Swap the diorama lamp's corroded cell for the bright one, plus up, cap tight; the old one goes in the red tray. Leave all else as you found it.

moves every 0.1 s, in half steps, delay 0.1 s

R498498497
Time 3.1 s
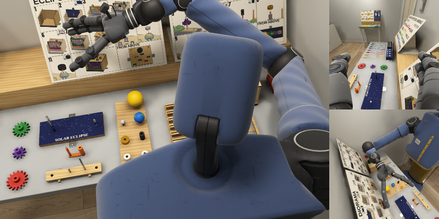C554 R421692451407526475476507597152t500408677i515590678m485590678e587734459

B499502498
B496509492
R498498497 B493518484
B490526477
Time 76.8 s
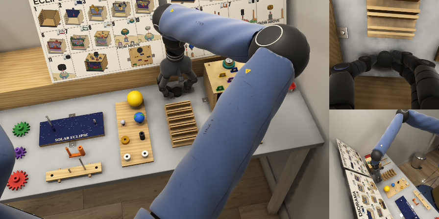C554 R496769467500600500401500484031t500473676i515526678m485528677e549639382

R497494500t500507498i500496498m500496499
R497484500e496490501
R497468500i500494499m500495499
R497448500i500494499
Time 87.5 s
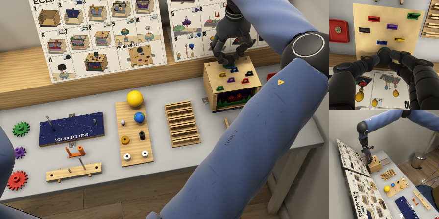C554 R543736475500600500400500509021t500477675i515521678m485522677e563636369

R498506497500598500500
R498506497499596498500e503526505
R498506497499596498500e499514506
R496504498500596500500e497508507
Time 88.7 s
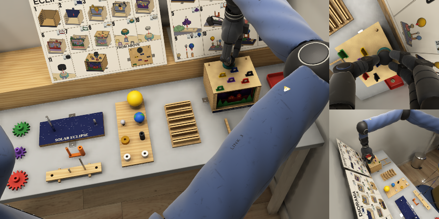C554 R543736475500600500554500584021t500478675i515521678m485522677e565639369

R497504500500556500500
hold
hold
hold
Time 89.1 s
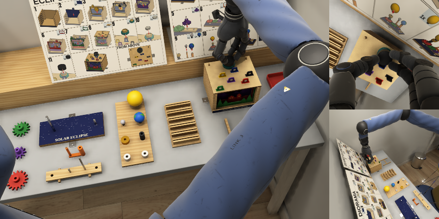C554 R543736475500600501579500561021t500477675i515521678m485521677e565640369

R496498498t500502500m500498500e492492506
R496492498497494500500t500499500i500501500m500501500e486484508
R498492497497460500500t500497501i500503500m500503501e486484508
R499494498500422500500t500496501i500504500m500504500e489484505
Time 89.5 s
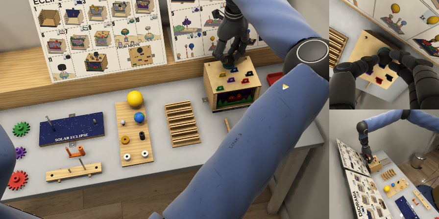C554 R543735475500600499576500565022t500477676i515522678m485522678e563636370

R499496498500404500500
R499496496500400500500e488480504
R498498497500400500500t500499500
R499496498500400500500
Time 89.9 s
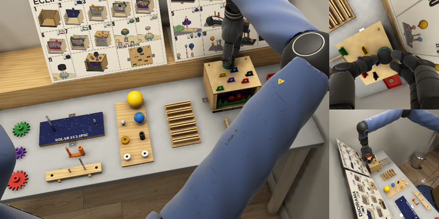C554 R543735475500600499515501599029t500474677i515525678m485525678e561631369

R500496500498400501500e483478504
R500496500498402501500
R498496501501400502500e483476504
R499498498501398502500
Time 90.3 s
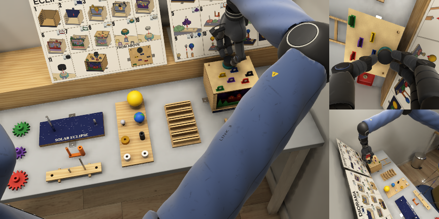C554 R543735475500600499445501583029t500473677i515525678m485525678e558625369

R499496498500396500500
R497498500500396500500e474472508
R498498501500396500500
R498496501500396500500
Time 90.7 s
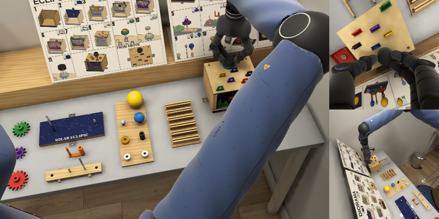C554 R543735475500600499402500521029t500473677i515525678m485525678e554618369

R497496500501394502500e473472507
R497496500501394502500
R497496500500396500500
R496498501500396500500e464474511
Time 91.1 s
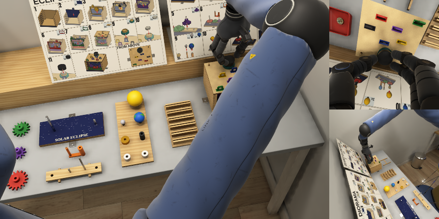C554 R543735475500600499422500438029t500473677i515525678m485525678e548611370

R496498501500396500500
R497496500501396502500
R496496498501398502500
R496496498501402502500e483490507
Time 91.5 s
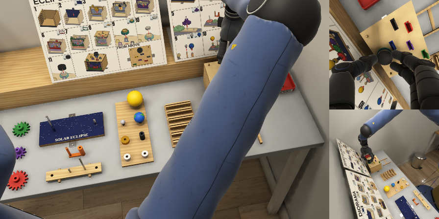C554 R543735476500600499478499402029t500473677i515525678m485525678e540603370

R494496499500404500500e495504506
R497496500500406500500e502510506
R497498500501406502500e502510506
R496498498501406502500e501508504
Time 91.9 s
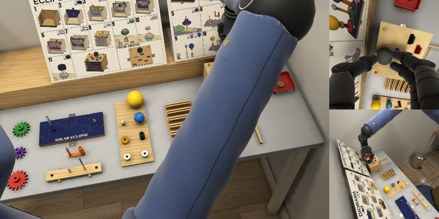C554 R543735476500600499547499412029t500473677i515525678m485525678e540603371

R496498498500406500500e499508506
R496496498500404500500e500508507
R496496498500404500500e502508506
R498498497500406500500e501510504
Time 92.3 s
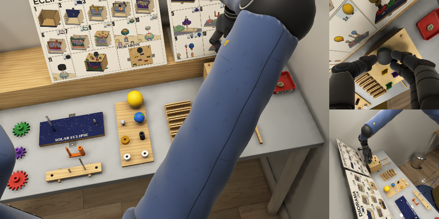C554 R543735476500600500593499464030t500473677i515525678m485525678e540602370

R498498497498406501500e501510504
R498496497498430501500
R497496500500468500500
hold
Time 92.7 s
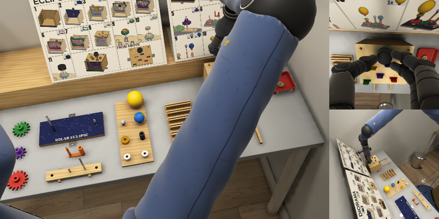C554 R543735475500600499598500521030t500473677i515525678m485525678e539602370

R499498498500500500500
hold
Rt500501500
R496496498500502500500t500504500i500496500m500496500e511516502
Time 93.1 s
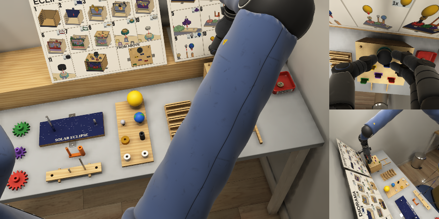C554 R543735475500600499598500521030t500473677i515525678m485525678e539602370

R496496498501506502500e520522501
R497500500501508502500t500501500i500499500m500501500e518522502
R497502500502512499500t500504499i500498499m500499500
R497504500502520499500t500505498i500497499m500498499
